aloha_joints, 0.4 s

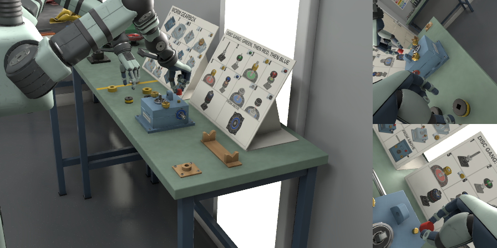R joints 124 8 55 98 46 7 -15, 542 4 122, 0 -1 -100, 96 27 -1, 6, tips 13 27 104, 13 53 105, 6 38 53, -9 36 47. L joints 133 57 27 109 24 -29 -109, 449 247 69, 1 0 -100, -26 97 -1, 27, tips 12 -12 105, 13 -66 106, 5 -37 62, -8 -34 55. Torso joints 755. Base. Camera -51 -1400 695, 37 83 -42, 92 -40 1
[2.318, 0.993, 0.477, 1.894, 0.412, -0.512, -1.896, 0.33, 0.012, -0.012, 0.105, 0.013, -0.066, 0.106, 0.005, -0.037, 0.062, -0.008, -0.034, 0.055, 2.162, 0.131, 0.954, 1.713, 0.796, 0.114, -0.260, 0.07, 0.013, 0.027, 0.104, 0.013, 0.053, 0.105, 0.006, 0.038, 0.053, -0.009, 0.036, 0.047, 0.755, 0.000, 0.000, 0.000]

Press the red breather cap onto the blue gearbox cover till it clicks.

[2.318, 0.993, 0.477, 1.895, 0.413, -0.511, -1.896, 0.33, 0.013, -0.012, 0.105, 0.013, -0.066, 0.105, 0.005, -0.036, 0.062, -0.009, -0.034, 0.056, 2.119, 0.117, 0.930, 1.713, 0.771, 0.161, -0.256, 0.00, 0.014, 0.042, 0.099, 0.015, 0.038, 0.100, 0.006, 0.038, 0.053, -0.009, 0.036, 0.047, 0.755, 0.000, 0.000, 0.000]
